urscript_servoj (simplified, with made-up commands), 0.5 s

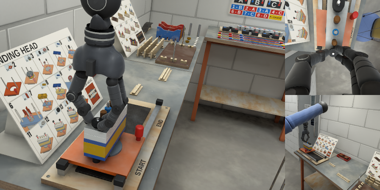R joints 116 10 -113 107 -65 19 10, 667 101 181, 0 0 -100, -100 6 0, 15, tips 0 -20 176, 15 16 176, -15 18 177. Torso joints 710. Base. Camera 494 626 521, 13 -89 -44, -98 -19 10
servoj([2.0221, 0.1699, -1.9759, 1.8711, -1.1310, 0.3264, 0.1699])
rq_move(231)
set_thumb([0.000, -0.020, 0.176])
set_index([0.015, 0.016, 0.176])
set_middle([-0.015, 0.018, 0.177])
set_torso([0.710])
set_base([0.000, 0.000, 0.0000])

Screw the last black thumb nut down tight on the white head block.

servoj([1.9621, 0.1944, -1.8994, 1.8629, -1.2162, 0.2955, 0.9937])
rq_move(255)
set_thumb([0.000, 0.007, 0.162])
set_index([0.015, -0.002, 0.169])
set_middle([-0.015, -0.004, 0.168])
set_base([0.000, 0.000, -0.0002])
